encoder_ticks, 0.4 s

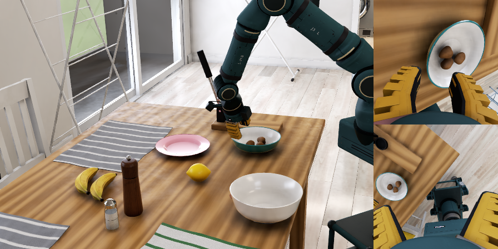R joints -39 38 -10 77 -11 76 35, 542 59 404, 0 0 -100, 0 -100 0, 87. L joints 46 27 -2 116 26 34 -42, 394 422 116, 24 -41 -88, 44 -76 47, 42. Torso joints 98. Camera -1008 1230 770, 85 -37 -37, -41 -91 -4
1606,2483,1938,2920,1917,2915,2441,87,2576,2361,2023,3367,2349,2433,1565,42,98

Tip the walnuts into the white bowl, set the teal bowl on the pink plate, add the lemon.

1606,2484,1938,2920,1917,2915,2441,87,2598,2414,2043,3363,2371,2386,1529,40,98
